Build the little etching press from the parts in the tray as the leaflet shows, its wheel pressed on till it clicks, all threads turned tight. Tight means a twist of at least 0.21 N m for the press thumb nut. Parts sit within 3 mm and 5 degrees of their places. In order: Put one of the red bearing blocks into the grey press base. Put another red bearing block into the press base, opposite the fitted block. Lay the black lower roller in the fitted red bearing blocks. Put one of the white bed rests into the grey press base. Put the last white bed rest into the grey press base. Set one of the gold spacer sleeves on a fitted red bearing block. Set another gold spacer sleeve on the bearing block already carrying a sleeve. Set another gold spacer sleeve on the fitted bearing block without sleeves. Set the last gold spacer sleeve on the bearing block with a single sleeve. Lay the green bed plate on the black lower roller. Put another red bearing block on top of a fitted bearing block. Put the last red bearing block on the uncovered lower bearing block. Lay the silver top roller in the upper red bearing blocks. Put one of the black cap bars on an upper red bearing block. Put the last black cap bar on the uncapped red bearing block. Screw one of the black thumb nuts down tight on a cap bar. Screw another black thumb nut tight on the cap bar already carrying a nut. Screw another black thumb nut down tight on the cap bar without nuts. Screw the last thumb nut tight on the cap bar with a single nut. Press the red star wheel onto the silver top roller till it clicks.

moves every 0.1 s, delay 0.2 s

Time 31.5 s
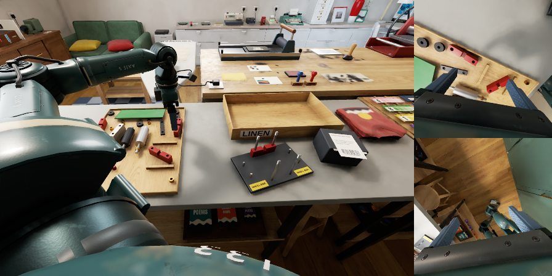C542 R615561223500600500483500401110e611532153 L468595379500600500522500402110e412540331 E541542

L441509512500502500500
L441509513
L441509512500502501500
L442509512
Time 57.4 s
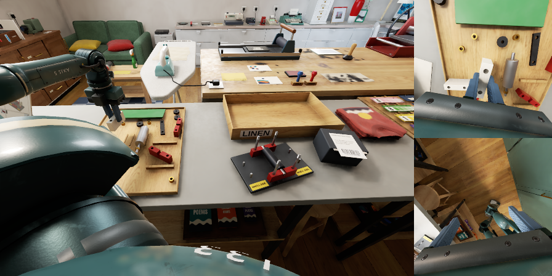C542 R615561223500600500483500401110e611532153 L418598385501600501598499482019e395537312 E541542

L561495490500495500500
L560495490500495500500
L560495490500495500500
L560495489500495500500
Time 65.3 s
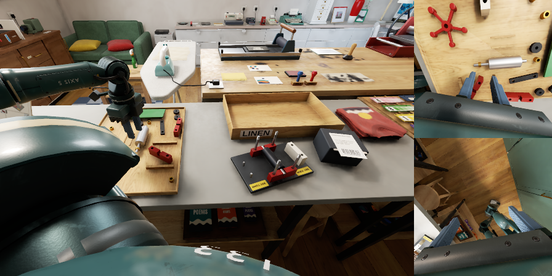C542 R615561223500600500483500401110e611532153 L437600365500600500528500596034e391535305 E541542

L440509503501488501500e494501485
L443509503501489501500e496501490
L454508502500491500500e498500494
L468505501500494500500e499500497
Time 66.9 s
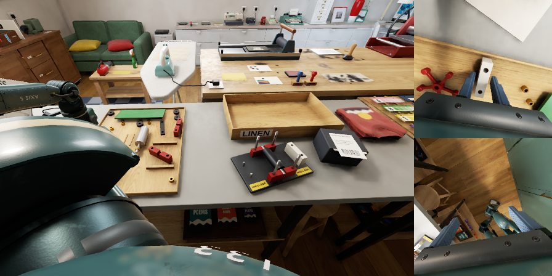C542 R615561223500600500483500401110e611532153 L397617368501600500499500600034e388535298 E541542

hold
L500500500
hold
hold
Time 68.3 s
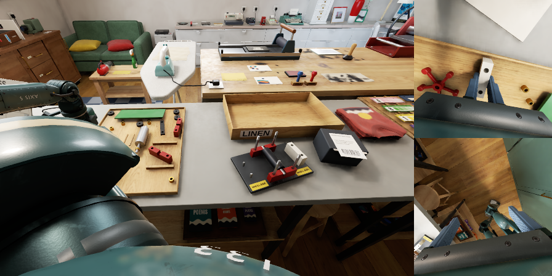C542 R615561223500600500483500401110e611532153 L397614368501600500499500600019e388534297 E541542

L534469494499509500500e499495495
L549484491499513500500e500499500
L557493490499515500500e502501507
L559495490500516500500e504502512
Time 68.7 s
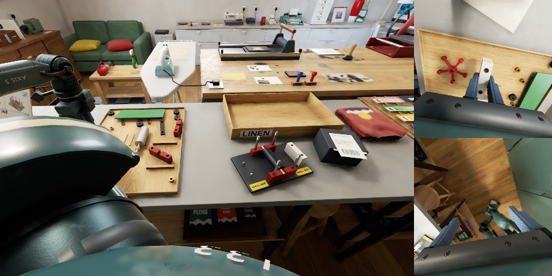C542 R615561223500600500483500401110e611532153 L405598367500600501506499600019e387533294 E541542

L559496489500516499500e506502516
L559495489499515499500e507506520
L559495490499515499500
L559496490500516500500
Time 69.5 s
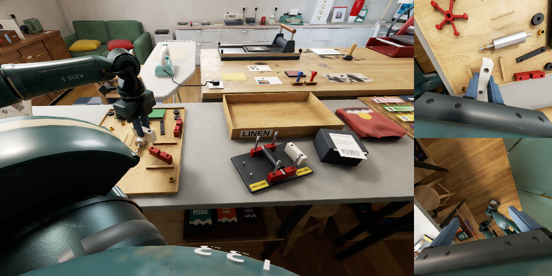C542 R615561223500600500483500401110e611532153 L455592356500600500550500587019e394536311 E541542

L559495489500515500500
L559496489500515500500
L559495489500515499500
L558495489500515499500e551505532
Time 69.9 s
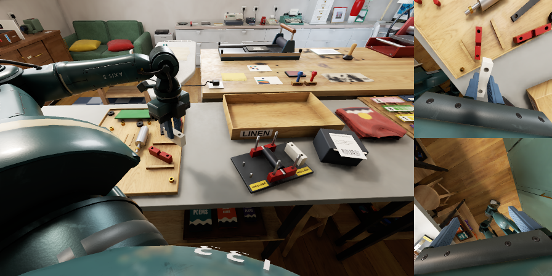C542 R615561223500600500483500401110e611532153 L480590351500600500568500573019e408541328 E541542

L558495489500516500500
L559495489500516500500
L559496488499516499500
L557498488499515499500
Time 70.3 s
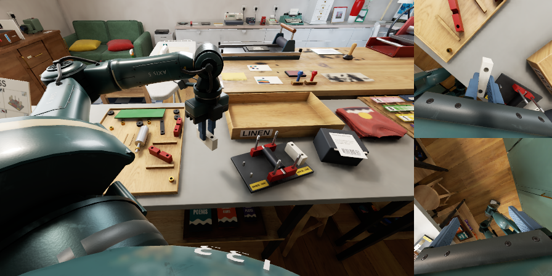C542 R615561223500600500483500401110e611532153 L505587346499600500583500555019e430543342 E541542

L552503489500514500500
L545511491500512500500
L527525495
L508537499500502499500
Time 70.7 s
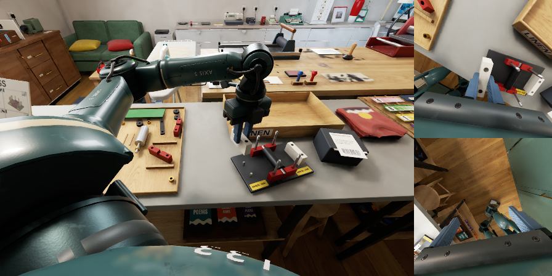C542 R615561223500600500483500401110e611532153 L529587340499600500594501535019e455545348 E541542

L499537501
L498529501
L499517500
hold
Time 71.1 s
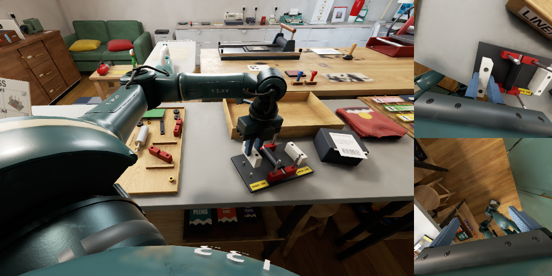C542 R615561223500600500483500401110e611532153 L536600339500600499596500529019e461551347 E541542

L499500500501500500500
L500499500
L500499500
hold
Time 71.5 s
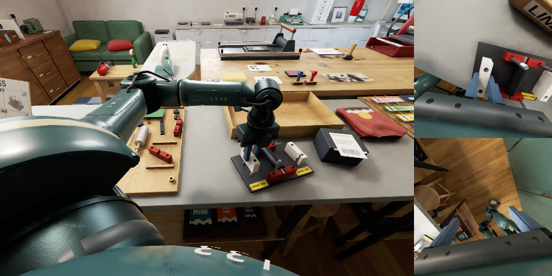C542 R615561223500600500483500401110e611532153 L535604339500600500596500529019e460552347 E541542

hold
L499503497500500499500
L498507494501500499500
L499509495501500499500
L500509499
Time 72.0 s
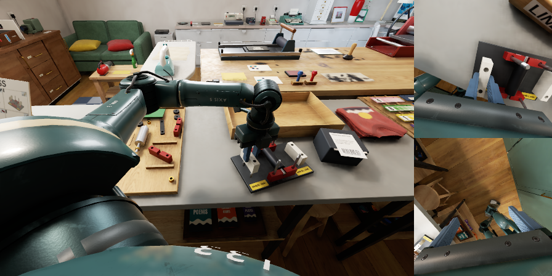C542 R615561223500600500483500401110e611532153 L535605338501600500596499529019e460553347 E541542

L500511500
L500512500
L500512500
L500511500
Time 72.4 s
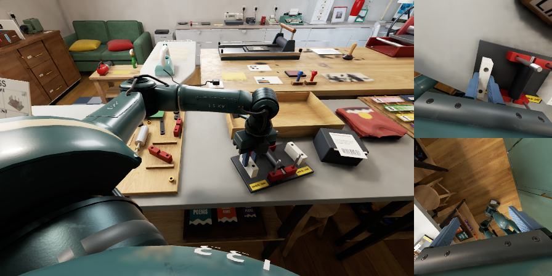C542 R615561223500600500483500401110e611532153 L535609337501600501596498529019e459554347 E541542

hold
L500501500
hold
hold
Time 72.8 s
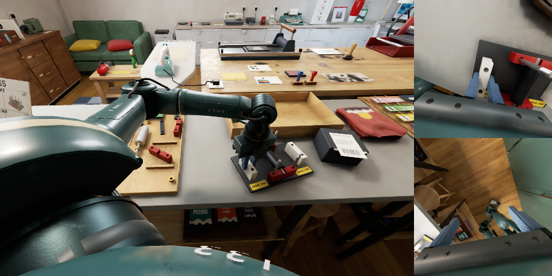C542 R615561223500600500483500401110e611532153 L535613337501600501596498529019e459556346 E541542

L500501500500500500510
L500501500500500500508
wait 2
L500492500
L500478500
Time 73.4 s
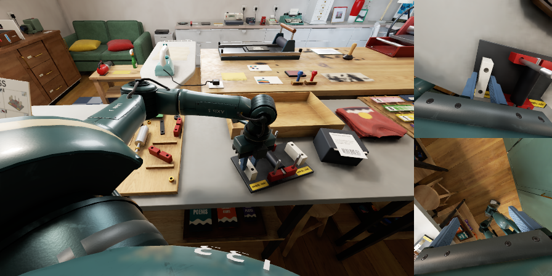C542 R615561223500600500483500401110e611532153 L535613337501600501596498529027e459556346 E541542

L500463500
L500453499e503478503
L497450498500503500503e499476503
L490453498499508500500
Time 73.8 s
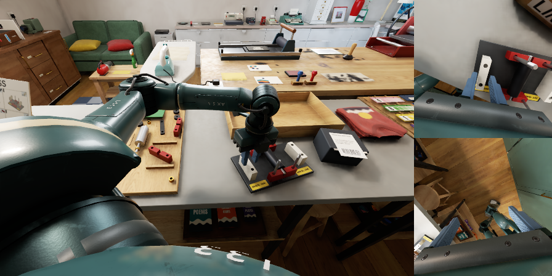C542 R615561223500600500483500401110e611532153 L535604337501600501596498529027e459553347 E541542

L477468497499517501500
L463489495499527501500
L454507494499536501500
L453515494499542501500
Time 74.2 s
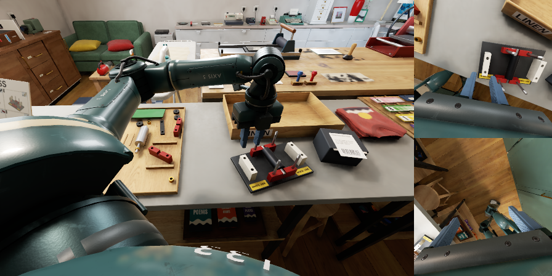C542 R615561223500600500483500401110e611532153 L530586337501600501599499516030e455545348 E541542

L454519493500545501500
L453521493500545501500
L450522494499545500500
L449522494499545500500
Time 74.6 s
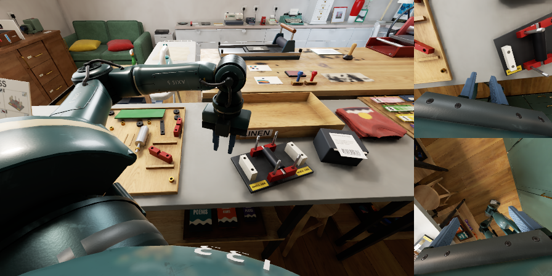C542 R615561223500600500483500401110e611532153 L510591334500600501591500458030e436546344 E541542

L450521494500545501500
L451521493500545501500
L457519494499539501500
L467514496499530501500
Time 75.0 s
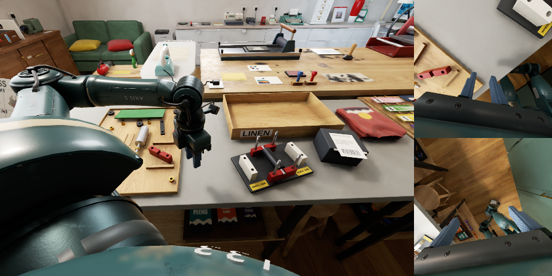C542 R615561223500600500483500401110e611532153 L489601331500600500546500411030e413544332 E541542

L480508498500519500500
L491503499500508500500
L498501499
hold
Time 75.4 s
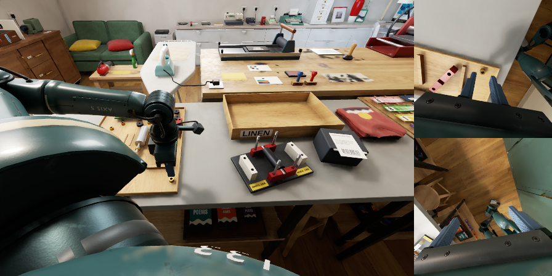C542 R615561223500600500483500401110e611532153 L475607330500600501502500400030e401538320 E541542

hold
L498511500
L497522500
L497527500
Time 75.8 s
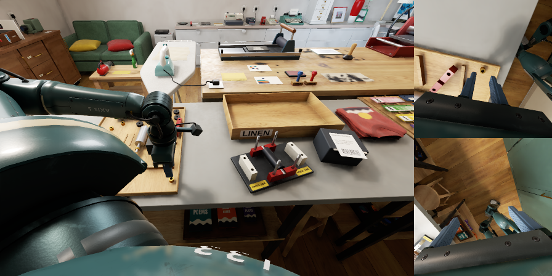C542 R615561223500600500483500401110e611532153 L474607329500600500501500400030e400538320 E541542

L498525500
L499520500
L500514500
hold
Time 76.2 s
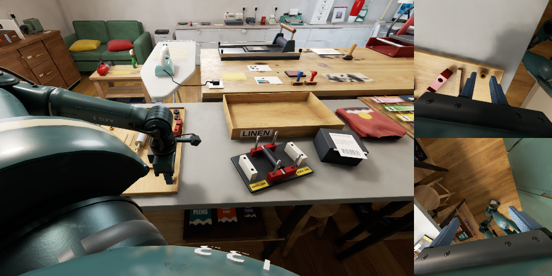C542 R615561223500600500483500401110e611532153 L473617329500600500501500400030e402539321 E541542

L500502500
L500502500500500500480
hold
hold
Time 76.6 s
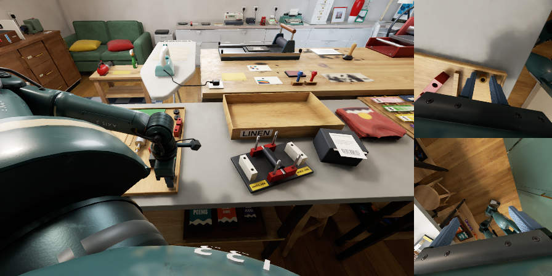C542 R615561224500600500483500401110e611532153 L473620329500600500501500400030e402540322 E541542

hold
hold
hold
L500502502500500501494
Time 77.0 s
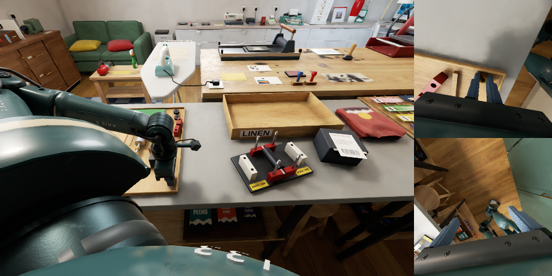C542 R615561223500600500483500401110e611532153 L473620329501600499501499400015e402540322 E541542

hold
hold
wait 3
L500487501
L501471501
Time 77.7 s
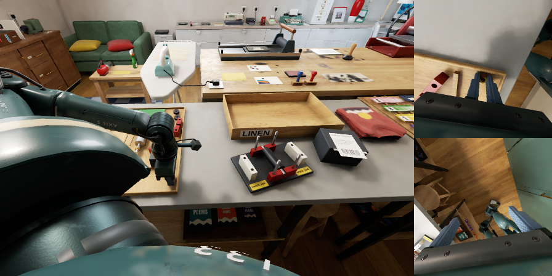C542 R615561224500600500483500401110e611532153 L473620329500600499501499400015e403540322 E541542

L506458502500500499500
L514454504500499499500
L530464510500497500500
L545478516499495500500e540517540
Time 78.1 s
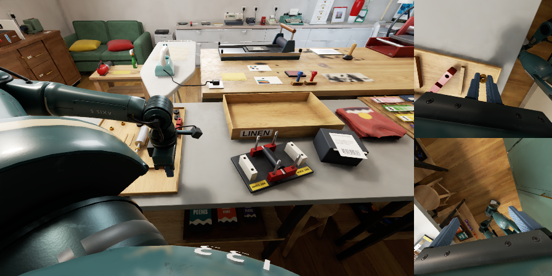C542 R615561223500600500483500401110e611532153 L475607330501600500501500400015e401538320 E541542

L553487519499495500500e550515542
L555490520500495500500
L554491519501495500500
L554491519501495500500
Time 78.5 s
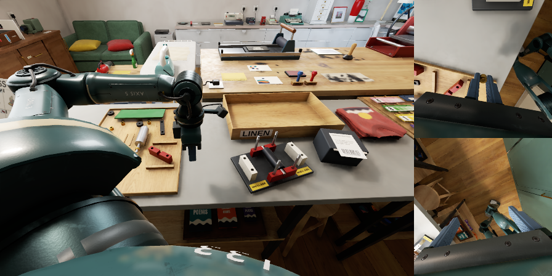C542 R615561223500600500483500401110e611532153 L494598336500600499507499400015e415544333 E541542

L554490520501495499500
L554491520500495499500
L553493520500495500500
L553495519500495500500
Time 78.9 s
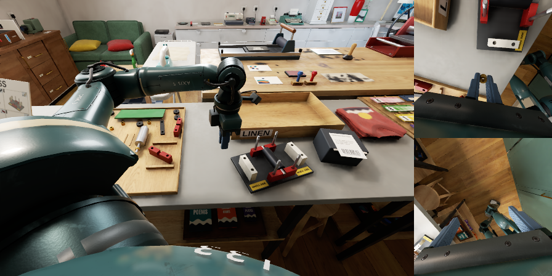C542 R615561223500600500483500401110e611532153 L517594345500600500515500401015e439547345 E541542

L553496520501495500500
L553498520501495499500
L553500520501495499500
L550501519501495499500
